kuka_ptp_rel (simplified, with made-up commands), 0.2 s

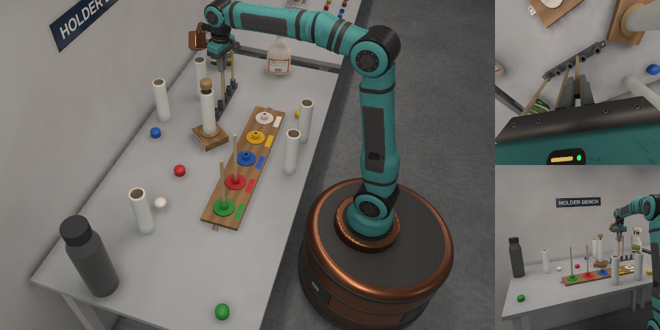R joints 18 10 89 0 81 2, 722 -220 199, 0 0 -100, 35 94 0, 10. Base. Camera 304 1065 1145, 16 -65 -74, -97 -25 1

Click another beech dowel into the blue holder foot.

PTP_REL {A1 0.02, A2 -0.10, A3 -0.98, A4 0.00, A5 1.07, A6 -0.02}
GRIP(0.0)
